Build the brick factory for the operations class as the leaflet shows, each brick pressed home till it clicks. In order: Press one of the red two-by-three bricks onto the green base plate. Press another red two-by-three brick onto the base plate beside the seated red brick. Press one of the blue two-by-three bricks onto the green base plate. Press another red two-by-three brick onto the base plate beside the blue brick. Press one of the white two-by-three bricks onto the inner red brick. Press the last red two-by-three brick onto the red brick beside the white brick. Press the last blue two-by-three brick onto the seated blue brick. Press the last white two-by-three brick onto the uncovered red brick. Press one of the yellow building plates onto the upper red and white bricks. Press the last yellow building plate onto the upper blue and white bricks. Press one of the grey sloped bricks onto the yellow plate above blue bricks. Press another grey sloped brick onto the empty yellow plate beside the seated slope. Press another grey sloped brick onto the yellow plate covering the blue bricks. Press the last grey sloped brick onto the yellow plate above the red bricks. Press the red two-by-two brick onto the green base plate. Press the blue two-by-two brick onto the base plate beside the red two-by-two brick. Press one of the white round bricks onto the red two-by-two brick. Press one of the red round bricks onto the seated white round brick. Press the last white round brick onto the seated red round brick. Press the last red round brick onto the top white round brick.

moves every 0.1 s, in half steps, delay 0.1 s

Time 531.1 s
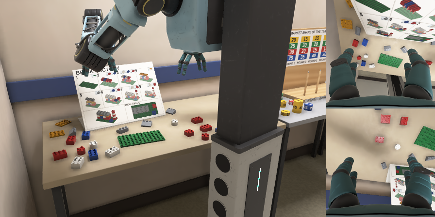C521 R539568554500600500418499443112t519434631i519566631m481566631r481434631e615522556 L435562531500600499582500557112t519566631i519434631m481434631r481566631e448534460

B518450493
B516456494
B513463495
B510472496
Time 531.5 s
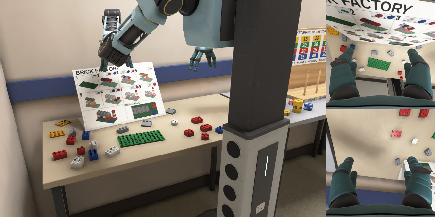C521 R552568569500600500417499444112t519434631i519566631m481566631r481434631e626522569 L447562548500600499583500556112t519566631i519434631m481434631r481566631e458534475

B507481497
B504490498
hold
hold
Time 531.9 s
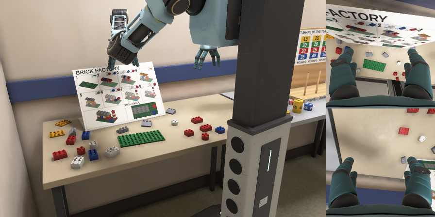C521 R557568575500600500416499445112t519434631i519566631m481566631r481434631e632522576 L452562555500600499584500555112t519566631i519434631m481434631r481566631e464534484

hold
hold
hold
hold
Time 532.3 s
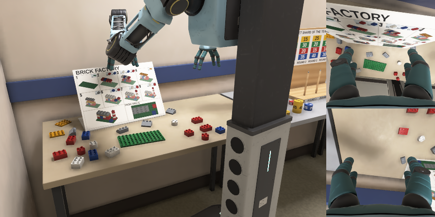C521 R556568575500600500416500445112t519434631i519566631m481566631r481434631e633522576 L452562555500600500584500555112t519566631i519434631m481434631r481566631e464534484

hold
hold
L494506485t500494500i500506500m500506500r500494500e489498488
L487516475t500488500i500512500m500512500r500488500e478496471
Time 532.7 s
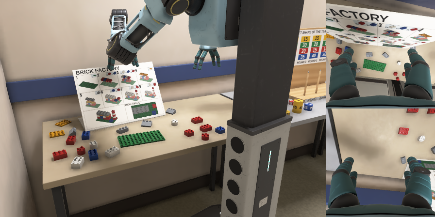C521 R556568575500600500416500445112t519434631i519566631m481566631r481434631e633522576 L452562555500600500584500555112t519566631i519434631m481434631r481566631e464534484

L477528456t500488500i500512500m500512500r500488500e467492449
L469538443t500489500i500511500m500511500r500489500e460488432
L458550425t500489500i500511500m500511500r500489500e459490414
L452560412499500497500t500489500i500511500m500511500r500489500e470496408
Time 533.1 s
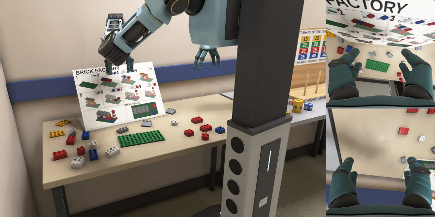C521 R557568575500600500416500445112t519434631i519566631m481566631r481434631e633522576 L448567547500600500584500555087t519551631i519448631m481448631r481552631e459533476

L447564402t500489500i500511500m500511500r500489500e479500404
L445566399498502499500t500500499i500500499m500500499r500500499
L446566397498502499500t500494500i500510500m500510500r500490500
L447564395496502499500t500496500i500504500m500504500r500496500
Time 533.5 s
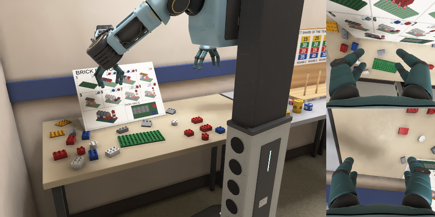C521 R556568575500600500416500445112t519434631i519566631m481566631r481434631e633522576 L438579530501600499584500555069t519542631i519457631m481457631r481543631e454533458

L447564395i500505500m500505500r500495500
L447562394496502499500t500493499i500510499m500510499r500490499
L447560394496502499500t500486497i500522496m500522496r500478496
L450560392494502498500t500501500i500499500m500499500r500501500
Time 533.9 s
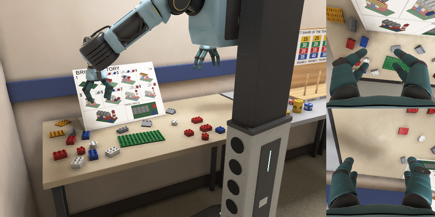C521 R556568575500600500416500445112t519434631i519566631m481566631r481434631e633522576 L429591512502600497584500554052t519534631i519466631m481466631r481534631e454530443

L448558392i500493501m500493501r500507501
L450558390496502499500
L450556390496502499500
L451554389i500498500m500498500r500502500
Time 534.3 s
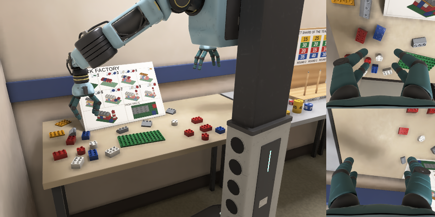C521 R556568575500600500416500445112t519434631i519566631m481566631r481434631e633522576 L419602492504600495585500553056t519536631i519464631m481464631r481536631e454526432

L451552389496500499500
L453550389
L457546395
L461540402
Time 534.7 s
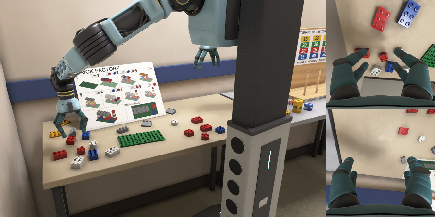C521 R556568575500600500416500445112t519434631i519566631m481566631r481434631e632522576 L410612472505600493585499552057t519537631i519463631m481463631r481537631e455524427

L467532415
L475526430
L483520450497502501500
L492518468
